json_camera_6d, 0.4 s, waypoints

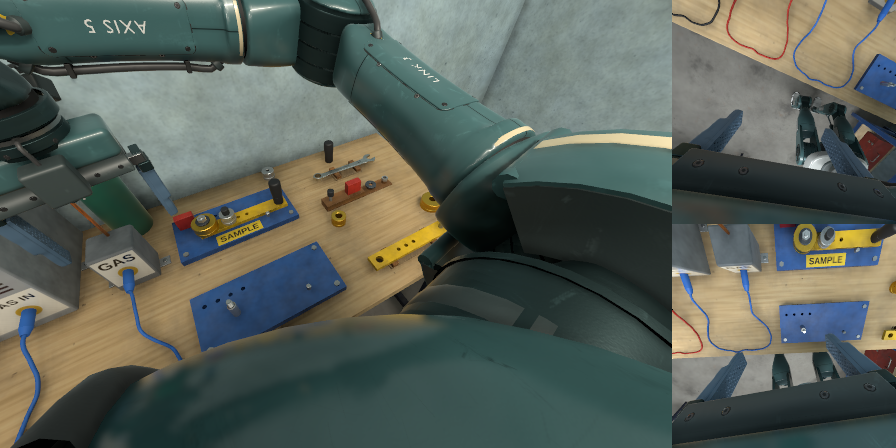R -269 4 318, 0 64 77, 76 -50 42, 110. L -398 209 70, 0 64 77, 76 -50 42, 110. Base. Head -41 50. Camera 514, 0 -64 -77
{"right": {"position": [-0.269, 0.004, 0.318], "rotation": [-0.650, -0.581, 0.489, 0.760, -0.497, 0.419], "gripper": 0.110}, "left": {"position": [-0.398, 0.209, 0.070], "rotation": [-0.652, -0.582, 0.487, 0.758, -0.499, 0.419], "gripper": 0.110}, "base": [0.000, 0.000, 0.000], "head": [-0.708, 0.871]}

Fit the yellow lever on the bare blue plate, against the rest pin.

{"right": {"position": [-0.228, 0.005, 0.341], "rotation": [-0.523, -0.653, 0.548, 0.852, -0.401, 0.336], "gripper": 0.070}, "left": {"position": [-0.398, 0.209, 0.070], "rotation": [-0.652, -0.581, 0.487, 0.758, -0.499, 0.419], "gripper": 0.110}, "base": [0.000, 0.000, 0.000], "head": [-0.714, 0.873]}
